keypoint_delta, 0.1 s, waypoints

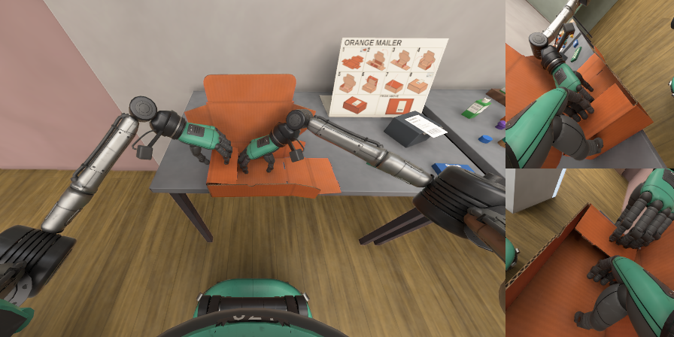R 17 458 352, 0 100 1, -100 0 0, 62, tips 15 9 124, 21 85 125, 4 88 125, -12 89 121, -27 89 109. L -113 394 338, 14 98 11, -99 14 -1, 44, tips 15 -18 124, 21 -78 126, 4 -74 125, -12 -76 122, -28 -77 109. Base. Head 0 43. Camera 1256, 0 79 61, 100 0 0

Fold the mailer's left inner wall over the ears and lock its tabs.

R502514501506499496497500495t500498500i500501500m500498501r500500500l500502499 L501517496502497512494499512t500498500i500503499m500500500r500502500l500500500 B500500500 E501499
